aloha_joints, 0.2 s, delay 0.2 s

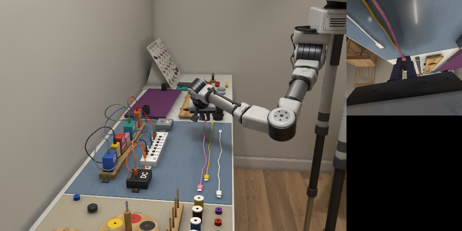R joints -73 61 89 114 -98 -82 -126, 639 -48 824, -12 -63 -77, 99 -9 -7, 11. Torso joints 632. Base. Camera 551 1435 1381, 15 -93 -34, -99 -15 -2
[-1.267, 1.060, 1.560, 1.997, -1.703, -1.438, -2.205, 0.10, 0.632, 0.000, 0.000, 0.000]

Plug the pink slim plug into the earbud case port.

[-1.162, 1.249, 1.429, 1.942, -1.667, -1.536, -1.958, 0.00, 0.632, 0.000, 0.000, 0.000]
